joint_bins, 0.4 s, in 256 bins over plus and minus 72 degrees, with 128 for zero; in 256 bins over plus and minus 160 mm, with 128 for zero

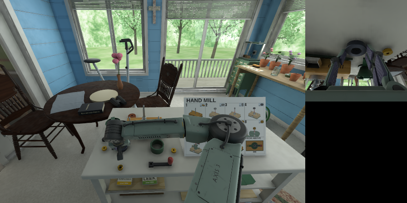R joints 35 101 -91 129 69 -75 79, 666 227 27, 47 17 -87, -35 94 0, 53. Torso joints 596. Base. Camera 246 11 551, 86 10 -50, 12 -99 0

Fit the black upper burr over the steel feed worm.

132 135 140 123 142 126 119 94 128 128 128 128
